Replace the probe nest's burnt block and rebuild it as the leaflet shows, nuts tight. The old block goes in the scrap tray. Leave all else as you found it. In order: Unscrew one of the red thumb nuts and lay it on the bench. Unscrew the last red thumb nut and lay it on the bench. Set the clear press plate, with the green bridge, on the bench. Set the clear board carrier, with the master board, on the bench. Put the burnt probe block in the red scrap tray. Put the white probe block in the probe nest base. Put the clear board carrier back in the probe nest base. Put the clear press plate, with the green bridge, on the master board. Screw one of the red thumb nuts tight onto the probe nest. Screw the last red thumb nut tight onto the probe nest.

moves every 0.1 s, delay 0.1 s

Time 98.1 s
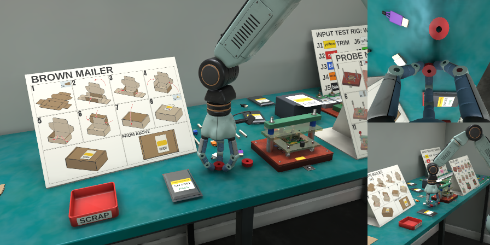C523 R517601417500600500477500403023t500481646i517510647m483510646e564478377

Rt500507497i490495495m508496496
R500499500t500502499i497498499m503499499
R500498500t500499500i501500500m499501500
R500497500t500497500i503501500m497501500
R500493500t500495500i504502500m496502500
R500485500t500482499i515509499m485508500
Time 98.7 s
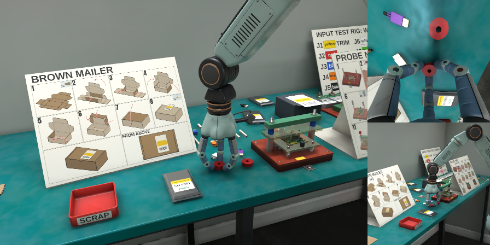C523 R517601417500600500477500403027t500479647i519511647m481511646e564478377

R500472500t500473500i523514500m477513501
R500459500t500475500i522513500m478513500
R500451500
R500448500
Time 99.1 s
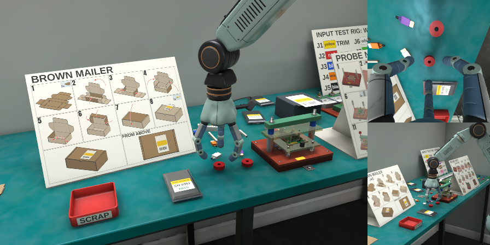C523 R517589417500600500477500403074t500454647i539522647m462522647e569473373

R502454500
R504464501500503500500
R510475504500514500500
R518486507499527500500
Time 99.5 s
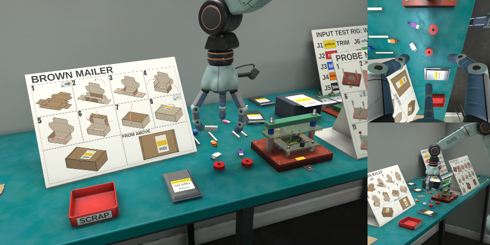C523 R517569417500600501475500403088t500448647i545526647m455526646e576468366

R527493510499540500500
R534497512500550500500
R537499513500555499500
R538500513499556499500
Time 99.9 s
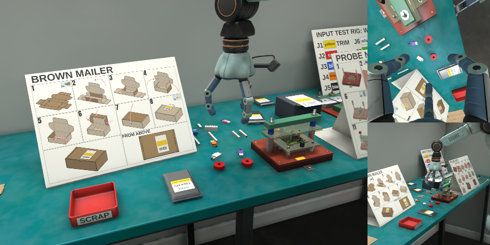C523 R528565421499600500427500431088t500448647i545526647m455526646e582466363

R538499513500555500500
R538499513500555500500
R537499513500555499500
R538500513500555499500
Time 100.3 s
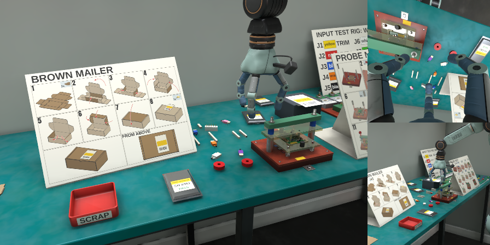C523 R545564427499600500400499508088t500448647i545526647m455526646e588464361

R538500513500555499500
R536500512500554499500
R530503510500548500500
R523507508500539500500
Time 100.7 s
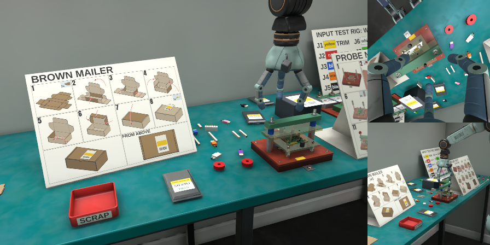C523 R561564432500600500438500579088t500448647i545526647m455526646e590463360

R515515505500523499500
R508523504500508499500
R504533502
R501538500
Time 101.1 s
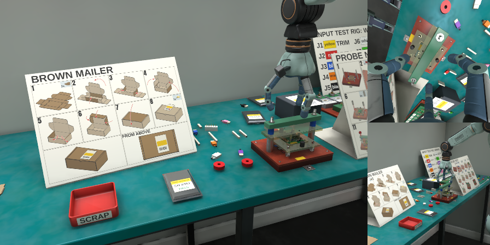C523 R568571435500600500472500596088t500448647i545526647m455526646e590465363

R500531500
R500521500
R500513499
R500507500
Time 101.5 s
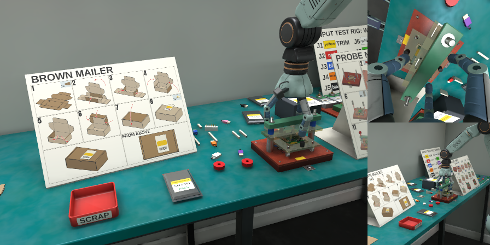C523 R569584435500600500472500596088t500448647i545526647m455526646e588467370

R500502500
hold
hold
hold
hold
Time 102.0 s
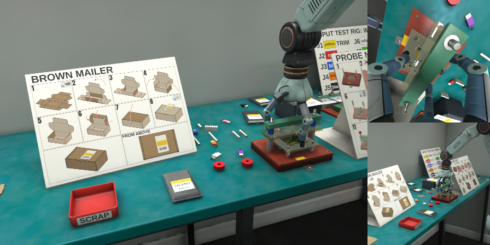C523 R569586435500600500472500596088t500448647i545526647m455526646e588468371

hold
Rt500512500i490494500m510494500
hold
Rt500512500i490494500m510494500
Rt500503499i497498499m503498499
Rt500506499i492496498m507495499
